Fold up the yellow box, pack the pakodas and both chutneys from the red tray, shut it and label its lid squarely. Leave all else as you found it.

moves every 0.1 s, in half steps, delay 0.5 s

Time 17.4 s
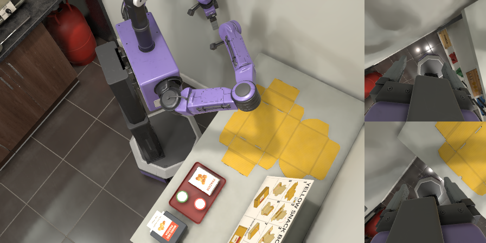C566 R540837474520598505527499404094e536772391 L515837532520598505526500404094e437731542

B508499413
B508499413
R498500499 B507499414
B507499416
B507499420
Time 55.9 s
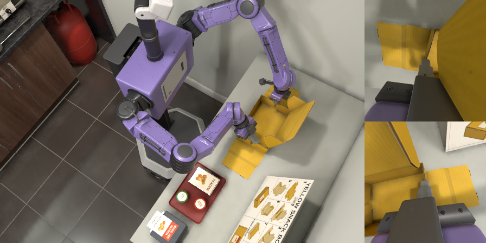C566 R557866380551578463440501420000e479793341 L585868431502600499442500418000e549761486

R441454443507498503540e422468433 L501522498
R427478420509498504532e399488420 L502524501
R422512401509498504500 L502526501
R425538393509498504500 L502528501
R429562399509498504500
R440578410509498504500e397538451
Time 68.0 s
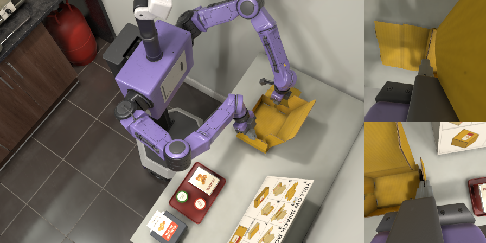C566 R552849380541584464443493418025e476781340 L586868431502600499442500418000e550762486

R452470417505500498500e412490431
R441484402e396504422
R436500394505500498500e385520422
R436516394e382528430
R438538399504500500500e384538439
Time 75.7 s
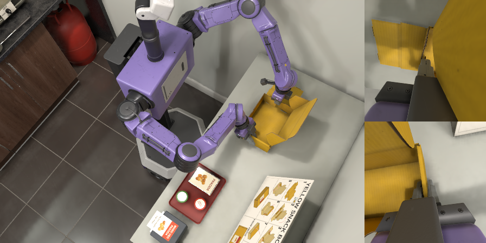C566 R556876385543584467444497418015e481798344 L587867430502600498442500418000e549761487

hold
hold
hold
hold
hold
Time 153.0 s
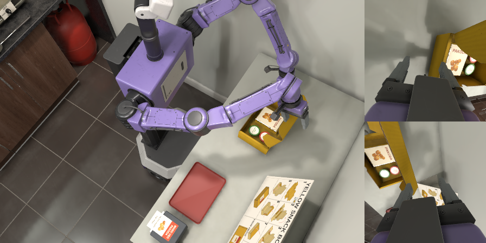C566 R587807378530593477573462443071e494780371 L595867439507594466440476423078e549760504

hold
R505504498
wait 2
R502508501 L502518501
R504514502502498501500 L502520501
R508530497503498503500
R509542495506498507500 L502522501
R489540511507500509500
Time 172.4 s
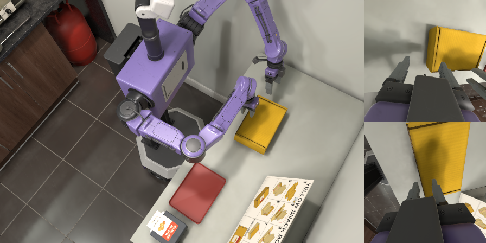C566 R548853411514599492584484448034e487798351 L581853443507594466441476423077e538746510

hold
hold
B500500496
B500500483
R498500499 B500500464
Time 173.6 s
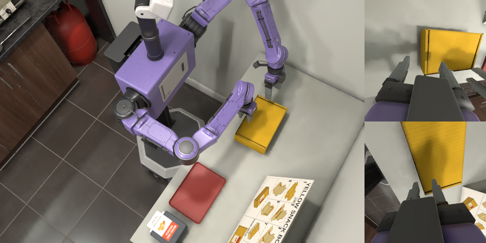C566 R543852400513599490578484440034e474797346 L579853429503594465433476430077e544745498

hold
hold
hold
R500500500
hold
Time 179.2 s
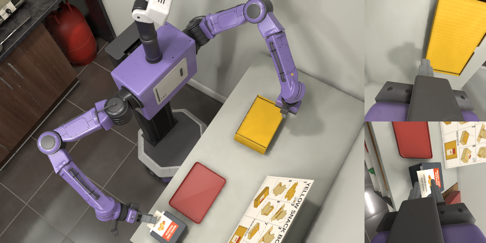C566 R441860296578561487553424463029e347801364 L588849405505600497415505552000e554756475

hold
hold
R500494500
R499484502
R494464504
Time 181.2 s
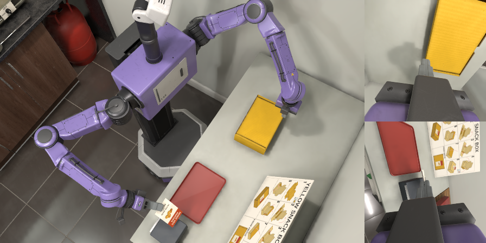C566 R455839306579561488553423464000e346796366 L588849405505600497415505552000e554756475

R632502574
R627502580498500495500
R622502587
R618502592498500495500
R614502597e624542436
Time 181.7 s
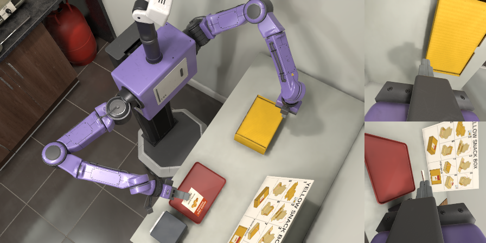C566 R481840316580559488552422466000e356795349 L588849405505600497415505552000e554756475

R613502598497498497500
R610502601
R607500602
R602502609500500496500
R596502613498500495500e648544492
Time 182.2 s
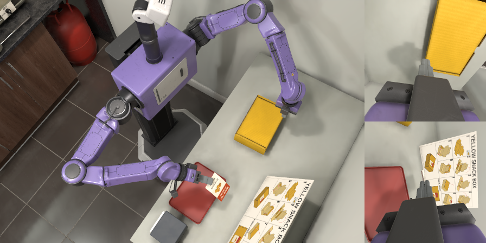C566 R507841334581557488551420467000e380802330 L588849405505600497415505552000e554756475

R589502619e647546504
R583502625497498497500e647544517
R579502628e644542529
R576504631499498497500
R573504632499498497500
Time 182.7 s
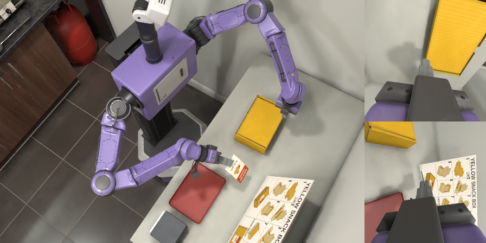C566 R526841351582556488550419468000e402809323 L588849405505600497415505552000e554756475

R573502632500498496500e634528564
R572502631e628526572
R570502628497498497500e620526582
R559502613497498497500
R549502591
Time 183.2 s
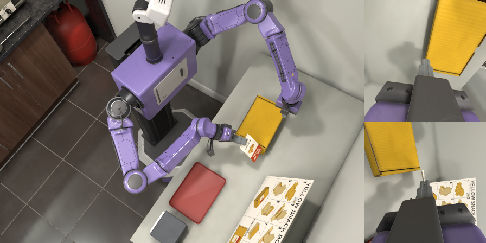C566 R542842375583554488549418470000e430817326 L588849405505600497415505552000e554756475

R530502558
hold
hold
hold
hold
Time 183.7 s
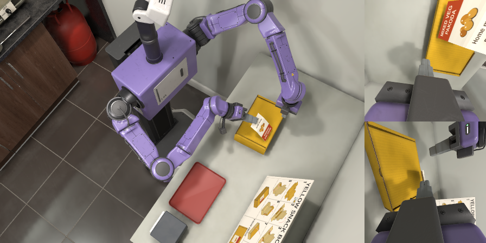C566 R556843399584552488547417471000e454822340 L588849405505600497415505552000e554756475

hold
hold
R502516501
R502530501499500497500 L496500498
R496540505 L479504489
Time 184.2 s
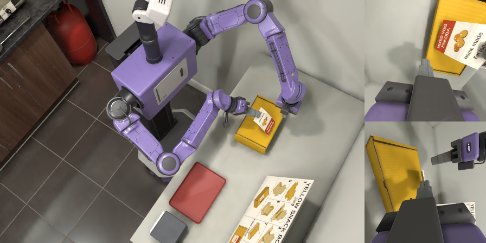C566 R559843404585552488547416472000e460822345 L588849405505600497415505552000e554756475

R490538509e491524505 L460510477e495496485
R483536510 L442516467e492494477
R478538512 L433520464
R478544512 L434526466
R480548511 L439536470
R485550509 L448548479
R491546507 L458558487
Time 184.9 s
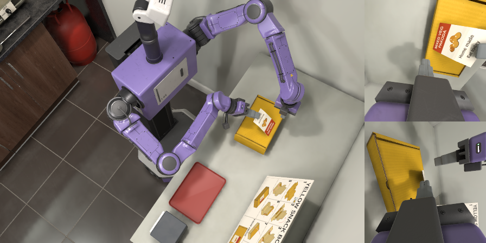C566 R558848405585551488546416472000e460824345 L586849404505600497415505552000e554756474

R494534504 L473558493
R497518503502500501512 L484550496
L494538500
L499528502
R501498498500500500500 L500518500
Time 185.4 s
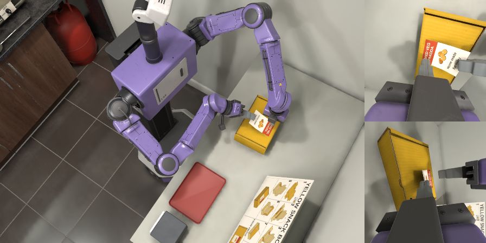C566 R555856407585551488546416472000e458828346 L574855398505600498415505552000e552755468

R501496498 L500508500
R495492502e497506501 L497494503
R484486507 L491484507
R458472513 L468478519
R432456513 L450476531
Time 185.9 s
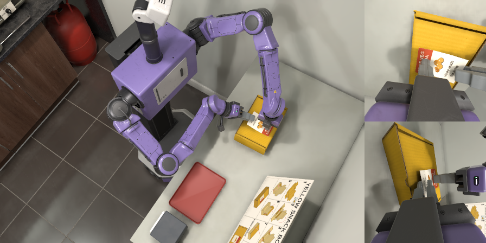C566 R554860407585551488546416471013e457829346 L571864397504600497415505552000e552758463

R416444494e462500467 L448494531
R412438468500500500540e444492451 L460512523
R415436443500500500540e429482441 L480524511
R420438432500500500540 L492526503
R430446439500500500540 L497520501
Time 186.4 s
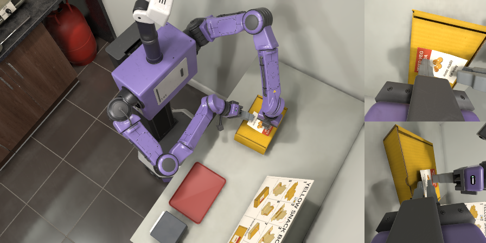C566 R551858408585551488546416471013e456830345 L569863399504600497415505552000e551755465

R443456450498500499540 L497508501
R463472470498500499528 L494494504
R482484482 L489484506e498492516
L470478520
L451478530
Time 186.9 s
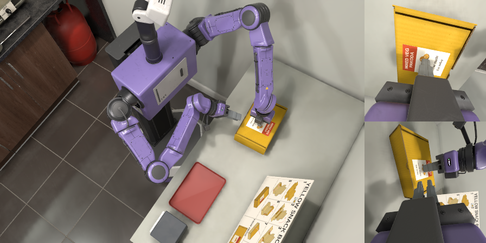C566 R535846401585551489546416471017e443827335 L563865402505600497415505552000e550754465

L450494531
L462512523
L480524511
R501502498 L492526503
L497520501
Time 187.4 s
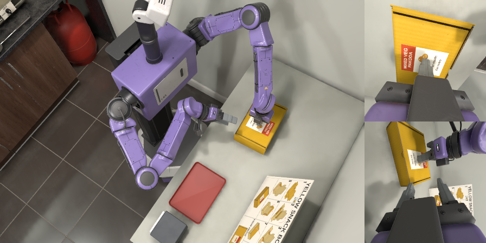C566 R529842396586551489546416472061e438824331 L561863404505600497415505552000e548751468

L499504502
L503472508
L512440518500500500540
L530418538500500500540
L543418559500500500540
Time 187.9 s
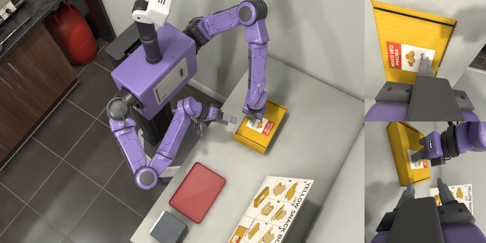C566 R529841396586550488546416472061e438824331 L555865407505600497415505552000e547750467

L556426575500500500527e502488611
L560436581
L555448572
L545460559
L528474537
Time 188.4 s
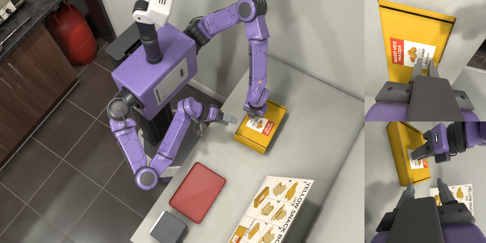C566 R529842396586551488546416472061e438824331 L557857410505600497415506552042e546746476

hold
hold
hold
hold
hold
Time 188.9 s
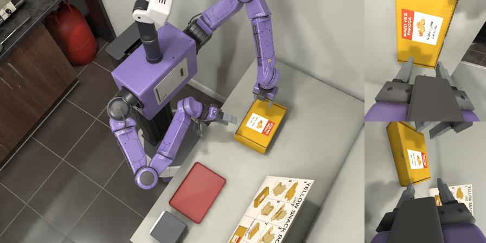C566 R529842396586551488546416472061e438824331 L567847423505600497415506552060e546746492

hold
hold
hold
hold
hold
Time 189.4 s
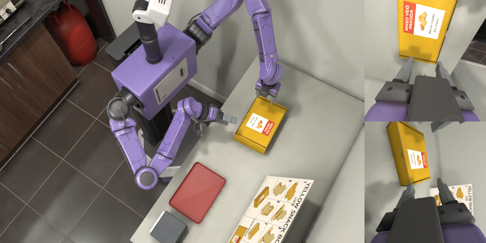C566 R529842396586551488546416472061e438824331 L568845425505600497415506552060e545746495

hold
hold
hold
hold
hold
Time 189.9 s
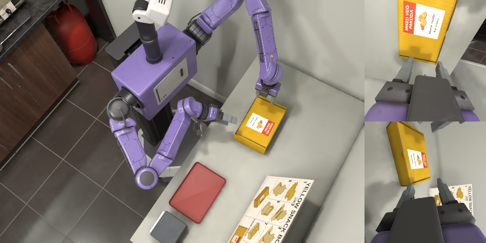C566 R529842396586551488546416472061e438824331 L568845425505600497415506552060e545746495

hold
hold
hold
hold
hold
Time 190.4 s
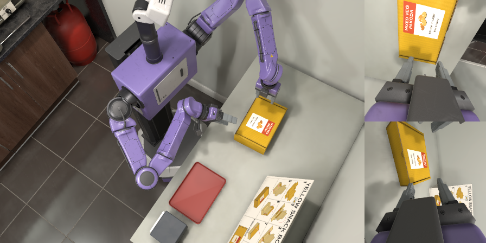C566 R529842396586551488546416472061e438824331 L568845425505600497415506552060e545746495

done
